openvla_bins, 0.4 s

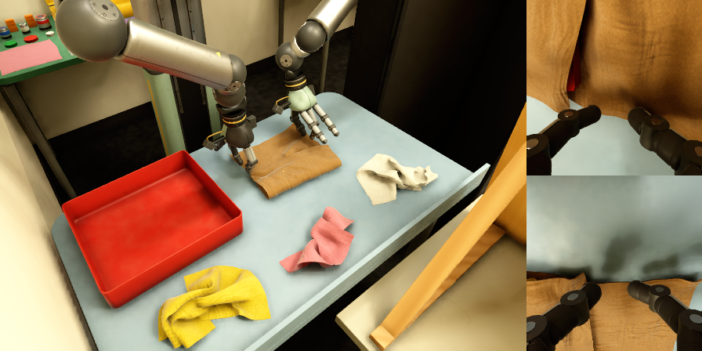R -53 -33 1002, 11 71 70, -62 -50 61, 22, tips 0 -21 145, 23 103 129, 0 19 147, -23 102 129. L 134 -129 1092, 27 82 50, -54 -30 78, 23, tips 0 21 145, 23 -103 129, 0 -19 146, -23 -102 129. Base. Camera 714, -2 -71 -70

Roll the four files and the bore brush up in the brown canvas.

122 116 135 133 126 134 45 128 128 128 128 128 128 128 128 128 128 128 128 120 115 135 142 118 136 47 128 128 128 128 128 128 128 128 128 128 128 128 128 128 128
